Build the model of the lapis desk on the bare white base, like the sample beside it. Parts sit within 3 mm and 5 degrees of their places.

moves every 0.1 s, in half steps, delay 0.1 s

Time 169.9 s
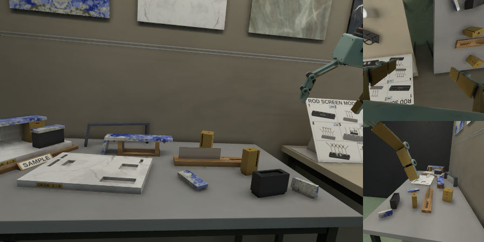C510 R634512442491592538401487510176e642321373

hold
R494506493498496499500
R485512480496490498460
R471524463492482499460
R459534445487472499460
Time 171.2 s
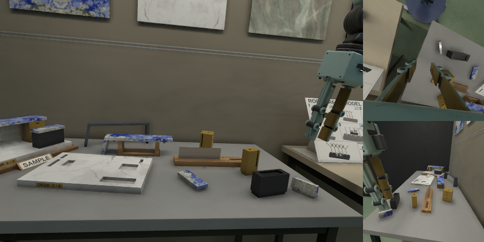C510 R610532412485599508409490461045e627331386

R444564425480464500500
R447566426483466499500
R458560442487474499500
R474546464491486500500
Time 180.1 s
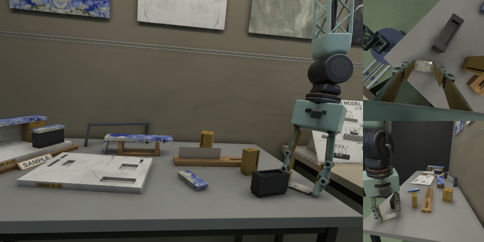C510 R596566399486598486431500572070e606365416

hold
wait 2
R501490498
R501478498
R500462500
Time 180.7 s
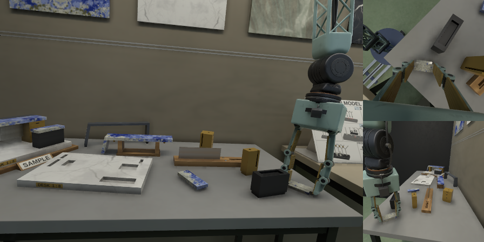C510 R596564399486598487431500572070e606363415

R497448501
R495430498504498500500
R489416495510496498500
R471410492516490494500
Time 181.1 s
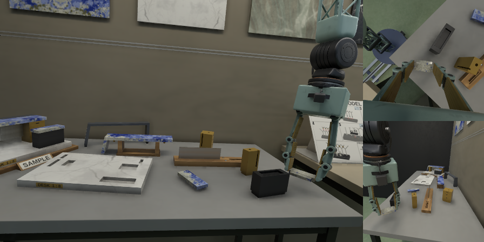C510 R595553399486598489430498572070e608354407

R456418487519482487500
R444440484521480483500
R440460482519480482500
R442476483516480483500
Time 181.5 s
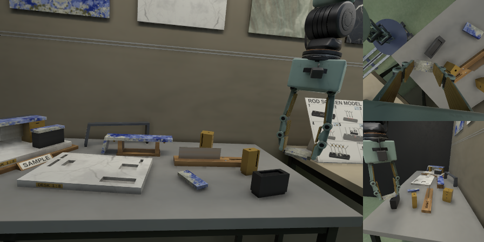C510 R586537396495600501423496563070e599337384

R440484482516480483500
R438484488518480484500
R437494483518482484500
R434494486520480485500
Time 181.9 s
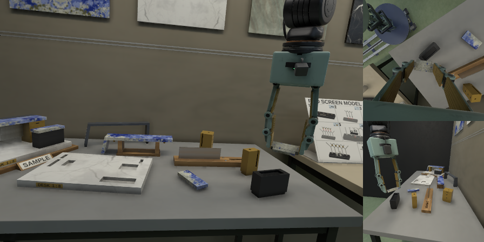C510 R572534393508599515413500550070e578334366

R432500485520482485500
R434504482520482485500
R430508484522482486500
R427512481524482486500
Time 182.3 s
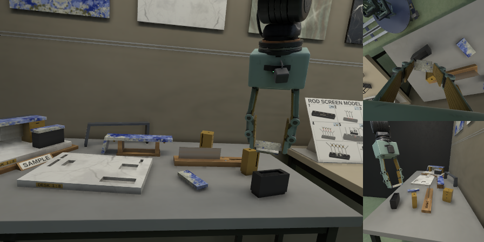C510 R560534390516595528408503540070e564337356

R426514480526482485500
R421518480528482486500
R419520480530482487500
R418524479531482490500
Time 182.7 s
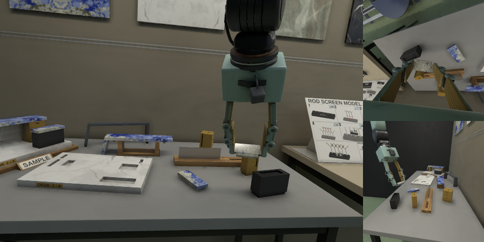C510 R545538386521586547405507529070e543346343

R416526478535482491500
R416530478536482494500
R414534477536482494500
R414538477537484497500
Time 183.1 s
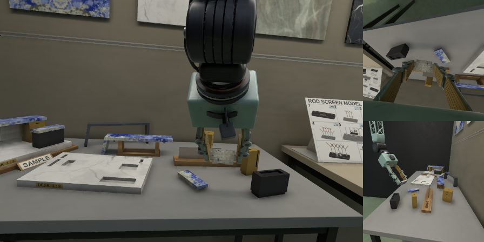C510 R527543382520571567402509520070e521362325

R413540479538484499500
R413542479538484504500
R418546479535484505500
R424548479532486506500
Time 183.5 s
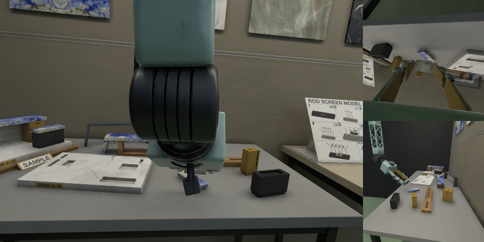C510 R507552377513550586401505512070e498392304

R433548483530488507500
R450546489524490506500
R468544493515492505500
R486536498
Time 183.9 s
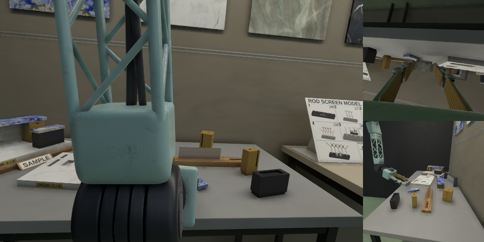C510 R497561374508535593400501508070e491410296

R497526501
R501514503
hold
hold
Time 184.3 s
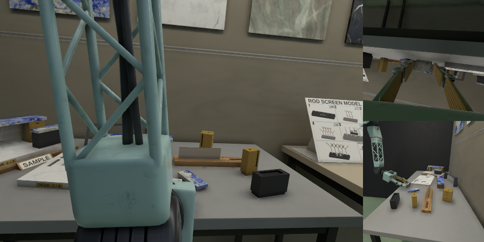C510 R496565374506534594400500506070e488418294

hold
hold
hold
R500500500500498500500
R499504502
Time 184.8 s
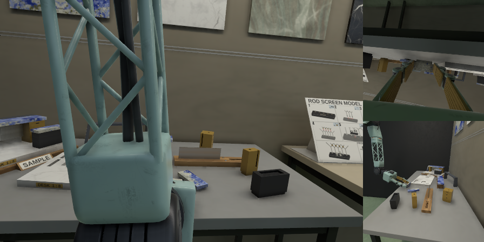C510 R496565374506534594400500506070e488418295

R499506502
R499510502
hold
hold
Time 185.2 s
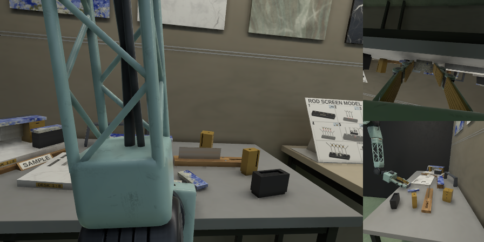C510 R496566374505534594400500505070e488419295

hold
R500502500500500500517
hold
hold
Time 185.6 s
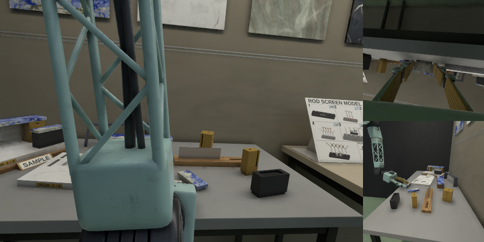C510 R496567374505534594400501505084e488420295

hold
R501490494
R501474483
R500454470497502503500
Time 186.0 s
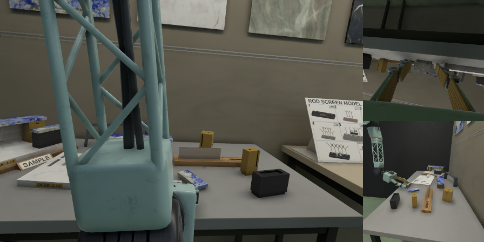C510 R496566374505534594400500505087e488419295

R499440462491506505500
R500442470482514512460
R503460488469522521460
R508478508459530528460
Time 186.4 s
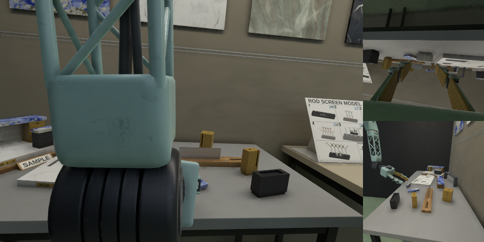C510 R495555367507542590401495510081e493404290

R509484515455534533460
R506486516455534533472
R506488516455534533500
R506490516454534534500
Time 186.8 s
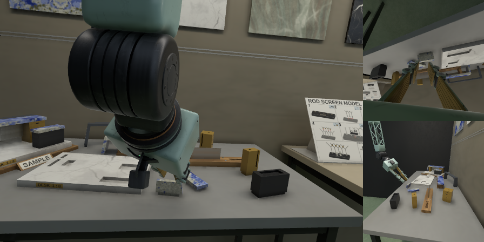C510 R497552369513568572409480535032e505380304

R506490516456534535500
R506490516456534535500
R505490518456536535500
R505490518457536533500
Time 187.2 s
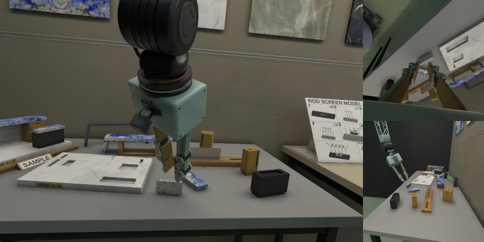C510 R498550372508587548426473562032e519363322

R508490517459534532500
R506492516464530532500
R504494515467528529500
R503494512471526526500
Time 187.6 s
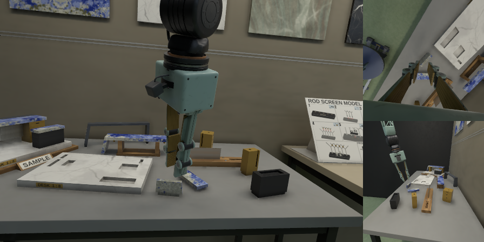C510 R499548376495597524449477583032e533353339

R503496512472526525500
R506496511474524524500
R505496513474524524500
R506498511473526525500
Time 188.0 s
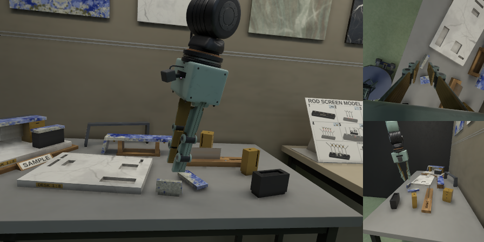C510 R500546378482598509468485594032e543350351

R507498514471528526500
R504498515470530528500
R504500515469532530500
R504502515469530530500
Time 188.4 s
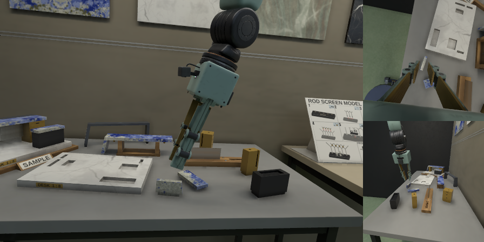C510 R501546381465594497489500599032e551351364

R502502514473526527500
R500510511478520519500
R497518503489510510500
R494518499496504505500
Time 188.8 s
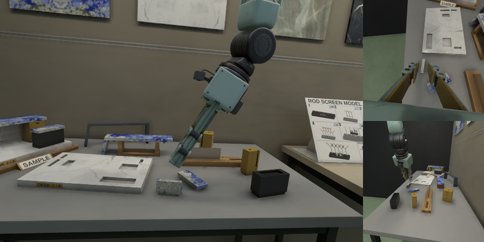C510 R501546383450586489505515599032e556357378

R498510499
hold
hold
hold
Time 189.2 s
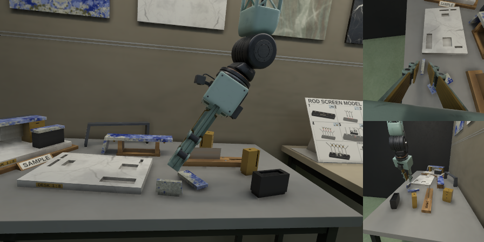C510 R501548383449585489506516598032e555359381

R493518497500498500500
R487538494
R484554493
R486554492
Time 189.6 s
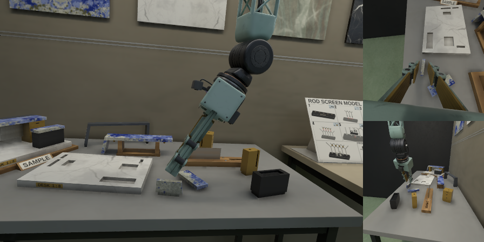C510 R499553382449585488505516599032e553363382

R488542492
R491528496
R496512498
hold
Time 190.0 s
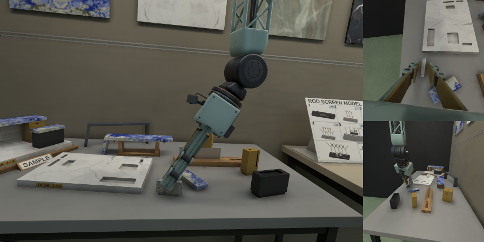C510 R497561381449585488505516599032e547371384

hold
R500500500500500500468
hold
hold
hold
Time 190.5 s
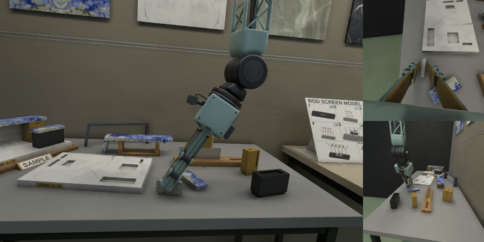C510 R496561381449585488505516599020e547372384

hold
hold
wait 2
R500478500
R493458501
